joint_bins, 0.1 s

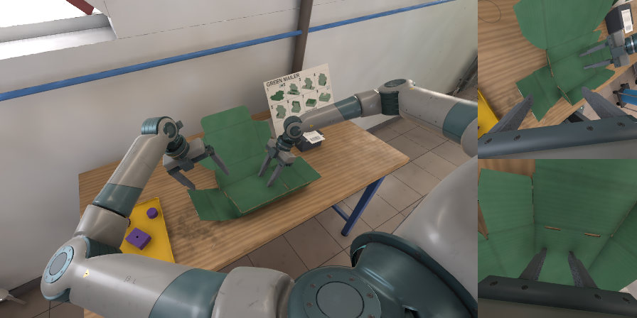R joints 74 31 -102 91 -90 48 -34, 605 -51 19, 0 43 -90, -100 0 0, 56. L joints 60 44 -57 99 89 -89 31, 596 197 173, -6 -40 -92, -29 -87 40, 124. Torso joints 772. Base. Camera 91 336 762, 64 -33 -70, -48 -88 -3

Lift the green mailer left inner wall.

128 128 128 128 128 128 128 111 131 123 125 124 126 123 106 247 128 128 128 128
